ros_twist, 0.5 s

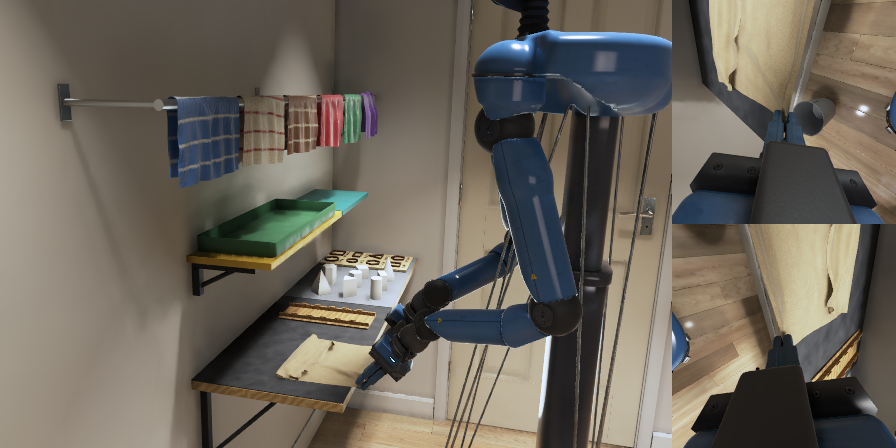R 361 -90 778, 67 -1 -75, 75 -2 67, 2. L 361 129 778, 67 -1 -74, -74 1 -67, 8. Base. Camera 106 1441 1468, 24 -95 -22, -97 -25 2

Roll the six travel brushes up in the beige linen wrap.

right_twist: {linear: {x: -0.044, y: 0.001, z: 0.007}, angular: {x: 0.01, y: 0.30, z: 0.00}}
right_gripper: {position: 0.000}
left_twist: {linear: {x: -0.054, y: 0.001, z: 0.006}, angular: {x: 0.00, y: 0.31, z: 0.00}}
left_gripper: {position: 0.006}
cmd_vel: {linear: {x: 0.000, y: 0.000}, angular: {z: 0.000}}
